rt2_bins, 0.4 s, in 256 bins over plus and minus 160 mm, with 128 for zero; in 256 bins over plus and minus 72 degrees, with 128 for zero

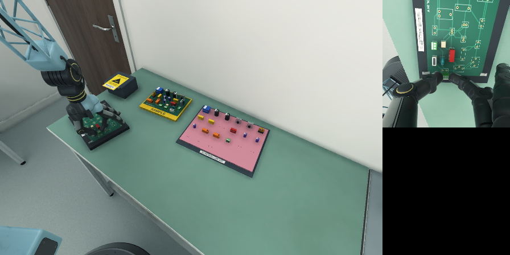R 597 22 56, 3 -3 -100, 72 -70 4, 10, tips 0 -19 176, 30 108 170, 0 15 178, -30 97 176. Camera 96 -399 674, 66 4 -75, 7 -100 1

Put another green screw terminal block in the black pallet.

0 127 131 124 128 128 129 255 128 128 128 128 128 128 128 128 128 128 128 128
